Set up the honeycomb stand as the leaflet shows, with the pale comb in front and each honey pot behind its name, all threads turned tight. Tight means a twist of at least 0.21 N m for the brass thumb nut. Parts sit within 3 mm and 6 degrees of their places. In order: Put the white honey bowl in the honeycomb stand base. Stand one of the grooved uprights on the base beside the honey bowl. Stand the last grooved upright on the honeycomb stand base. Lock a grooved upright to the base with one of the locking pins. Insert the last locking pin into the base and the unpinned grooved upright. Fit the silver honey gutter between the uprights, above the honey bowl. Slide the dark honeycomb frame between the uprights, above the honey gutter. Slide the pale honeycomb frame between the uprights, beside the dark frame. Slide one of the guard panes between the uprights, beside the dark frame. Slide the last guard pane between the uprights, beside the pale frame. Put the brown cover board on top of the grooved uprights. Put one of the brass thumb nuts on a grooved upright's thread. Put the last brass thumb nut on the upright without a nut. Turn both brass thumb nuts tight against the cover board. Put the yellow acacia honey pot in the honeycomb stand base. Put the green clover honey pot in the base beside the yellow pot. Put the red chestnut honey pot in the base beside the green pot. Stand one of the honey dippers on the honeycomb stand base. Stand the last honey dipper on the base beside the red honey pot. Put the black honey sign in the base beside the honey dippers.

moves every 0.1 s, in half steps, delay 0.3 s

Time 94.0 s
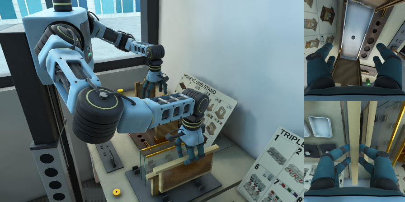C529 R531628387500600500455500589014t519485630i519515631m481515631r481485631e472558342 L502621493497600503428500430101t519558631i519442631m481442631r481558632e459571555

R501378620500462500500e576482572 L488404570502398522500e480402550
R495388632500440500500e581478583 L491428588498400522500e456436554
R489402642500418500500e579464592 L493462606496400522500
R483412646500406500500e575442598 L497490616494398522500
R477424650500398500500e567430604 L495520620490396520500
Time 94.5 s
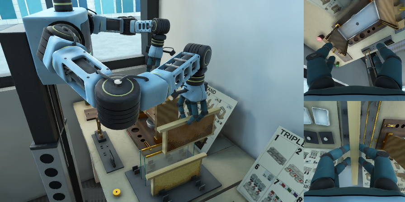C529 R534597409501600500443500582014t519485630i519515631m481515631r481485631e486553353 L500592502481598499502500400101t519558631i519442631m481442631r481558632e461547564

R471434650500394500500e557428610 L493542618488396518500
R465444652500392500500e547440618 L489562614486396514500
R459452654500394500500e533442622 L485576610484396512500
R453462654502402500500e523452630 L481592604482396510500
R449472654502414500500 L475604600482398506500
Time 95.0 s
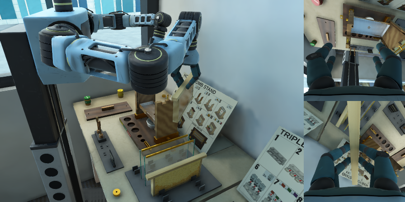C529 R530580441500600500403500524014t519485630i519515631m481515631r481485631e500540376 L499593526476594475571499430101t519558631i519442631m481442631r481558632e441546576

R443484654502434500500 L469612588486410502500
R437498650502456498500 L466610574490422500500
R433512638504478498500 L468592552494444500500
R435528618 L474568532496462498500
R447548584504498500500 L484538514500480498500
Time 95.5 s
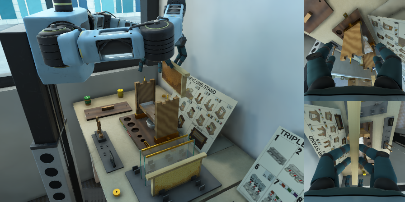C529 R522574471499600499407499464014t519485630i519515631m481515631r481485631e503533399 L496612546496588453600500491101t519558631i519442631m481442631r481558632e424546580

R462568552
R480590522
R490608506502502500500
R498618498500502506500
R500616498496502512500
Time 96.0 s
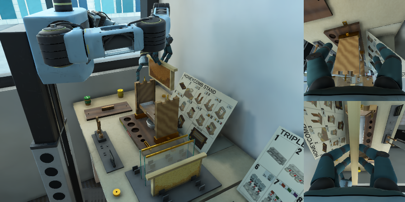C529 R509583496500600499411500454014t519485630i519515631m481515631r481485631e498537421 L492626554510586451598500520101t519558631i519442631m481442631r481558632e417545581

R500600500492502518500
R500576500490502522500
R498546498492502518500
hold
R498502494
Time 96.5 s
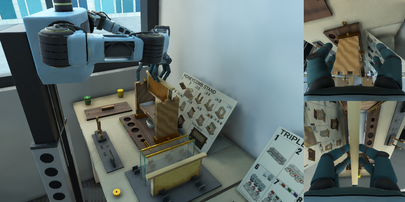C529 R509607497492600496411491454014t519485630i519515631m481515631r481485631e495548425 L492626554510587451598500520101t519558631i519442631m481442631r481558632e417545581

R498496494
hold
hold
hold
R496498496 L498498496
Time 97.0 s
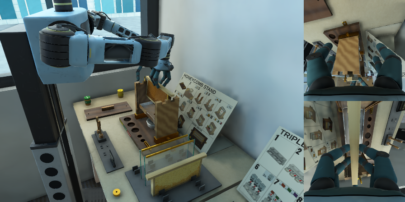C529 R509612497486599493412484455014t519485630i519515631m481515631r481485631e494550427 L492626553510587451598500520101t519558631i519442631m481442631r481558632e417545581

R496498494 L498498494
Rt500515494i500473485m500472485
R498496494
hold
hold
hold
